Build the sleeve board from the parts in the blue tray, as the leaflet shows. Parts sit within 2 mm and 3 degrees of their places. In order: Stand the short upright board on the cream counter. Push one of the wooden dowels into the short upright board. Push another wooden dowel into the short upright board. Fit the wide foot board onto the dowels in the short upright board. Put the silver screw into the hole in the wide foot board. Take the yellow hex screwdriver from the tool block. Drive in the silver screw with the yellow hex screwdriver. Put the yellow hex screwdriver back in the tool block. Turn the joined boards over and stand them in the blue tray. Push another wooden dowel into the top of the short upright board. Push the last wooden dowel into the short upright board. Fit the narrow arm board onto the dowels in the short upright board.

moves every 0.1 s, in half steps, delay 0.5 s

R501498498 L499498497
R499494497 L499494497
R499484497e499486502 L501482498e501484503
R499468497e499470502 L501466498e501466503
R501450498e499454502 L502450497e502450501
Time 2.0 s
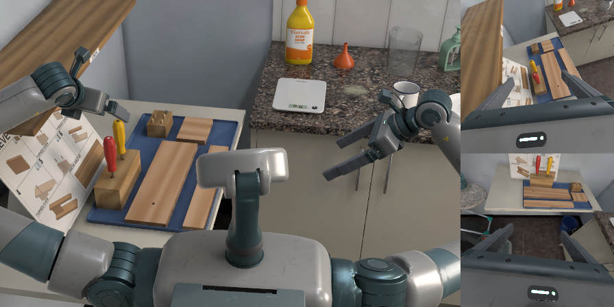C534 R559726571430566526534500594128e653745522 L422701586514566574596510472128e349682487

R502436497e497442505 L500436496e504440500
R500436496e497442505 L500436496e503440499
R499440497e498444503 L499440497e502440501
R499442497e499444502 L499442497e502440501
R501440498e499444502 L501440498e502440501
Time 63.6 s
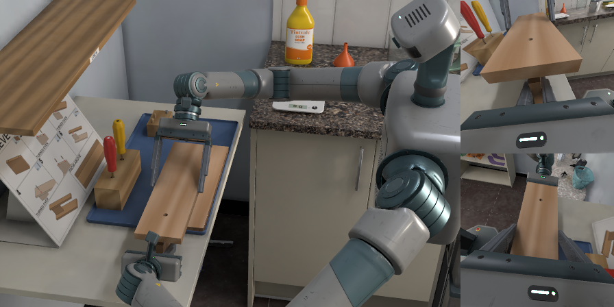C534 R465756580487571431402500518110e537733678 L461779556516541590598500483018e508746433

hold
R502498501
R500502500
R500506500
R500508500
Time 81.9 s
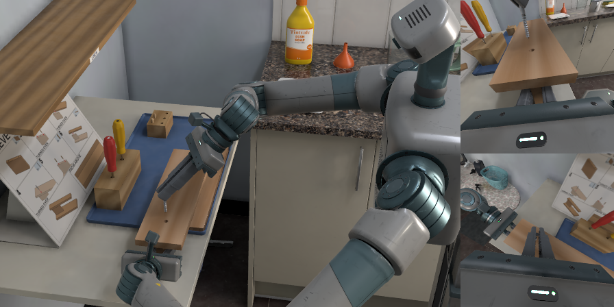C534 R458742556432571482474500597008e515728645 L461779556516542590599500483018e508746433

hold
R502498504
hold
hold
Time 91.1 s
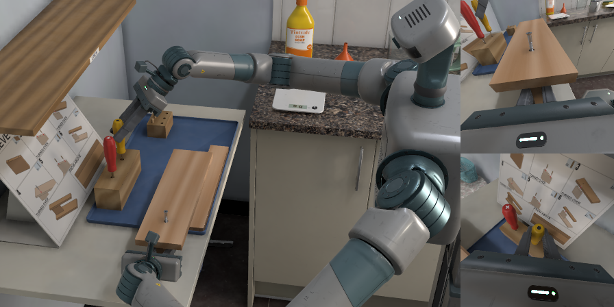C534 R420747630434571476466500594027e538725682 L461779555516541590599500483018e508746433

R524432456
R536446428500496500500
R546460406500494500500
R553468390500492500500
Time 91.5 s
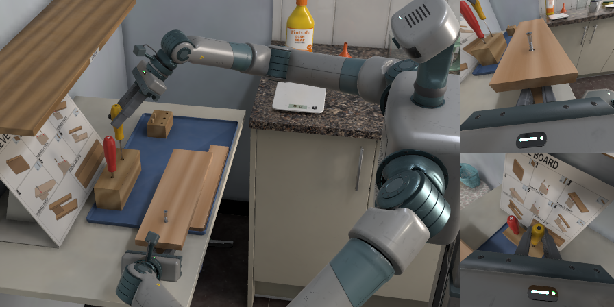C534 R420735630434571476466500594027e536719682 L461779555516541590599500483018e509746433

R559472381500490500500
R561474378500490500500
R562474376500490500500
R562474376498492499500
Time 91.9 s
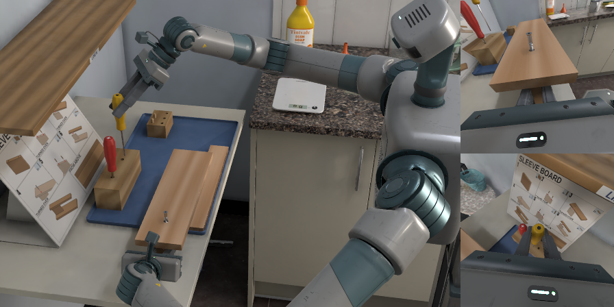C534 R424724622434571475464500593027e534713681 L461779555516541590599500483018e509746433

R563474377498492499500e462484454
R563476377498492499500e459480448
R562474376500490500500
R562474376500490500500
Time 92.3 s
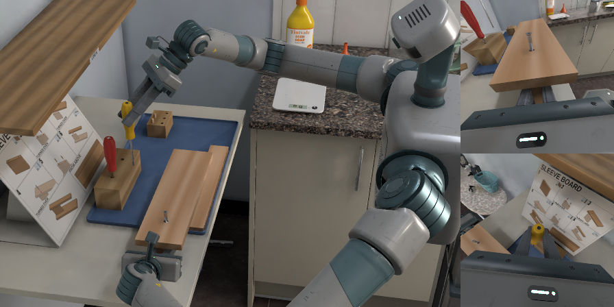C534 R432720605435571472460499592027e530711677 L461779555516541590599500483018e508746433

R561476378500490500500
R558482386500492500500
R552492396499492502500
R543504419
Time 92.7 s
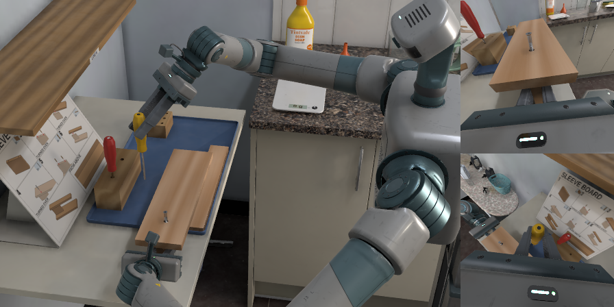C534 R443716582436571469456500590027e523709670 L461779555516541590599500483018e508746433

R533512440498496499500
R520512466
R512508484498498499500
hold
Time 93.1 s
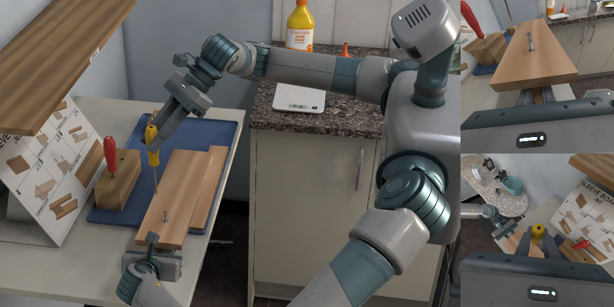C534 R452712562438571466451499587027e516705659 L461779555516541590599500483018e508746433

hold
hold
hold
hold
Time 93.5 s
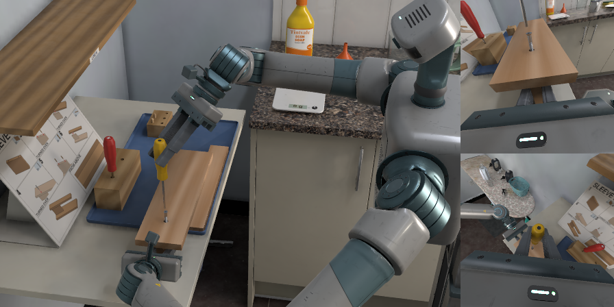C534 R457714552439571464449500586027e512705651 L461779555516541590599500483018e508746433

R502498504
hold
hold
R502498504
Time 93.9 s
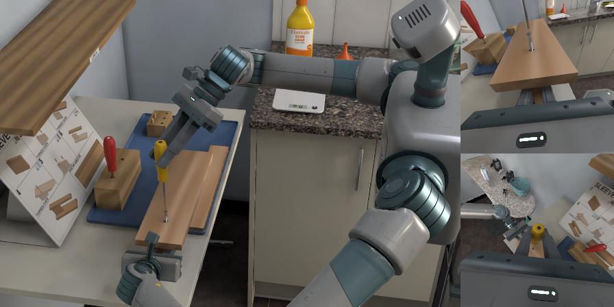C534 R457715552439570464449500586027e512706651 L461779555516541590599500483018e508746433

hold
hold
hold
hold
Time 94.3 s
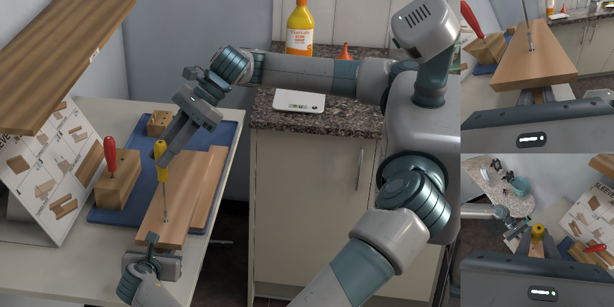C534 R457715552439570464449500586027e512706651 L461779555516541590599500483018e508746433

hold
hold
hold
R503500502502502501500
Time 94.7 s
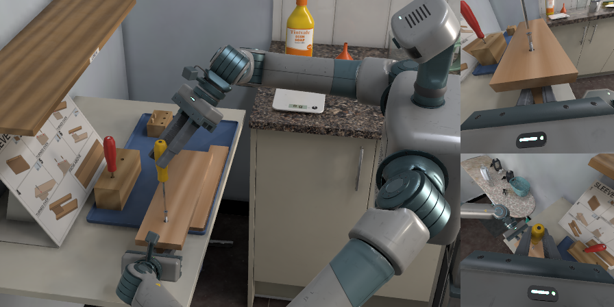C534 R457715552439570464449500586027e512706651 L461779555516541590599500483018e508746433

R503502499502504501500
R503506499502506501500
R503508499499506502500
R503508502
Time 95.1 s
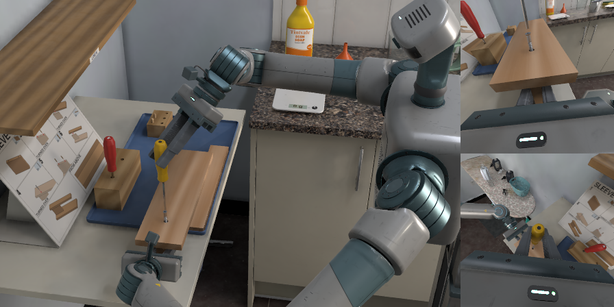C534 R457715553439570464449500586027e512706651 L461779555516541590599500483018e508746433

R503508502
hold
R502504501
hold
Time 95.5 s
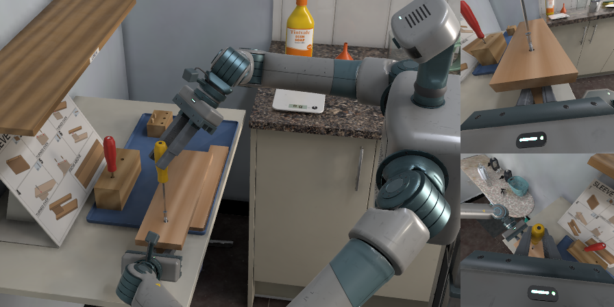C534 R457716552438570466451499587027e512706650 L461779555516541590599500483018e508746433

hold
hold
hold
hold
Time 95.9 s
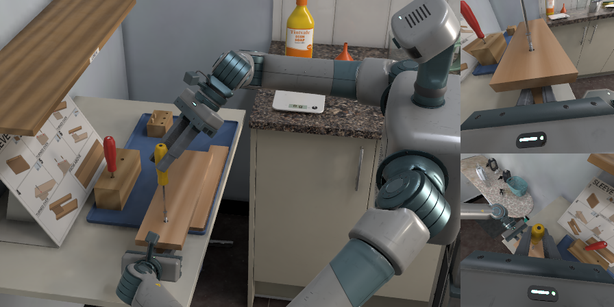C534 R457717552437570466452500588027e512707650 L461779555516541590599500483018e508746433

R502502504500512500500
R502502504500522500500
R502502504501534498500
R500502504501542498500
R500502507501546498500e479460448
